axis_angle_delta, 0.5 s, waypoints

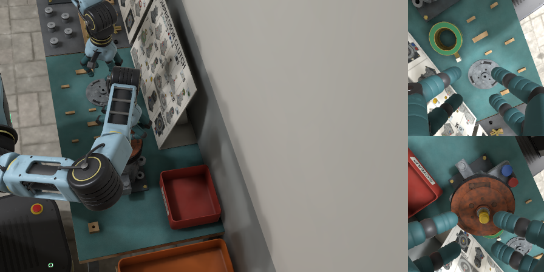R 402 -131 248, 0 0 -100, -78 62 0, 32, tips 19 -24 109, 19 24 109, -19 24 109, -19 -24 109. L 405 104 232, 0 0 -100, -82 57 0, 32, tips 19 25 131, 19 -24 131, -19 -24 131, -19 24 131. Base. Camera 135 -960 1553, 30 48 -82, 93 -35 13

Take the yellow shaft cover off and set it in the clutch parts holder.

right position: 0.9 4.5 -1.9; rotation: 0.03 -0.02 1.00 13.2; thumb: 0.0 0.0 0.0; index: 0.0 0.0 0.0; middle: 0.0 0.0 0.0; ring: 0.0 0.0 0.0
left position: 0.0 0.0 0.0; gripper: 3.3; thumb: 0.0 0.0 0.0; index: 0.0 0.1 0.0; middle: 0.0 0.1 0.0; ring: 0.0 -0.1 0.0
base: 0.0 0.0 0.0
